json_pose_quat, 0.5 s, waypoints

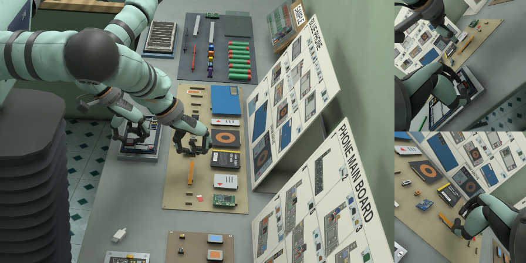R 515 -121 47, 0 1 -100, 100 4 0, 4, tips 15 28 90, 15 52 92, 5 36 62. L 368 -59 31, -1 0 -100, -100 0 1, 9, tips 15 -24 90, 15 -54 92, 5 -37 53. Base. Camera 530 -1356 853, -1 86 -52, 100 4 5
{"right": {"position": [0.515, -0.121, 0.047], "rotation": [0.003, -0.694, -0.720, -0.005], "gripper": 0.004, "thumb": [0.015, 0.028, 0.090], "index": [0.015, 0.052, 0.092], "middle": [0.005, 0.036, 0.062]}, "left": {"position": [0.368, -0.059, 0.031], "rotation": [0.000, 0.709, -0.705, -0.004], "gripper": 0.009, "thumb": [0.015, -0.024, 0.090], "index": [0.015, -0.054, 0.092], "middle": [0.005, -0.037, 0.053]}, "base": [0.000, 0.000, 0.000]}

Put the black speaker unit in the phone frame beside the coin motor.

{"right": {"position": [0.515, -0.122, 0.047], "middle": [0.005, 0.037, 0.062]}, "left": {"position": [0.368, -0.057, 0.024], "rotation": [0.033, 0.705, -0.708, 0.021], "gripper": 0.000, "thumb": [0.015, -0.028, 0.088], "index": [0.016, -0.049, 0.090]}}
